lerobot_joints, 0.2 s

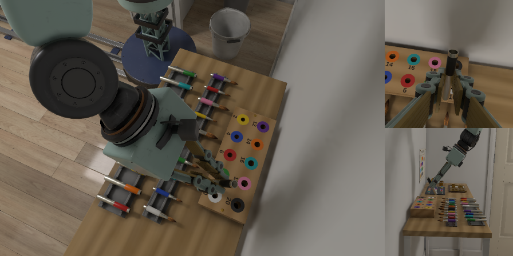R joints -28 52 92 64 35 65, 782 605 936, 0 59 -81, 100 -1 0, 14. Torso joints 164. Camera 882 595 1427, -36 -15 -92, -37 93 -1
{"j1.pos": -28.3, "j2.pos": 51.7, "j3.pos": 91.7, "j4.pos": 63.6, "j5.pos": 35.4, "j6.pos": 65.4, "grip.pos": 8, "t1.pos": 164.4}

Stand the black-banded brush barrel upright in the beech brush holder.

{"j1.pos": -26.9, "j2.pos": 54.7, "j3.pos": 92.0, "j4.pos": 83.0, "j5.pos": 41.4, "j6.pos": 47.4, "grip.pos": 0, "t1.pos": 164.4}
